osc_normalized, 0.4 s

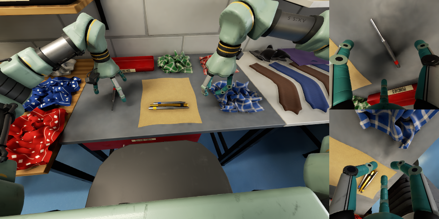R 447 -220 880, 0 0 -100, -100 -1 0, 36, tips 0 -26 146, 22 13 147, -23 13 147. L 542 186 826, 0 0 -100, -10 100 0, 142, tips 0 81 146, 71 -41 147, -71 -41 147. Base. Head -5 51. Camera 101 -7 1211, 62 -5 -78, -8 -100 0

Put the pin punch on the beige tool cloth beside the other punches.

[0.000, 0.000, 0.000, 0.000, 0.000, 0.000, 0.49, 0.000, 0.000, 0.000, 0.000, 0.000, 0.000, 0.000, 0.000, 0.000, 0.008, 0.009, -0.009, 0.000, 0.000, 0.000, -0.91, 0.000, -0.050, 0.011, -0.052, 0.026, 0.015, 0.047, 0.026, 0.015, 0.000, 0.000, 0.000, 0.000, 0.000]
